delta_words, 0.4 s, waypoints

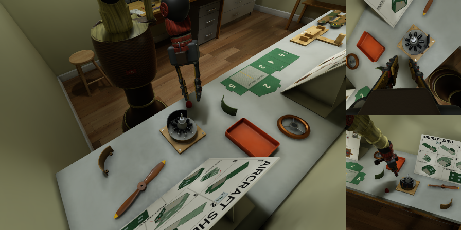R 41 421 446, 17 94 -30, -96 23 18, 32. Base. Camera 567, -6 77 64, 100 7 0

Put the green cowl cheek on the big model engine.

R right 102 down 27 away 49 tipnear 6 ccw 23 tipleft 9 B500500500
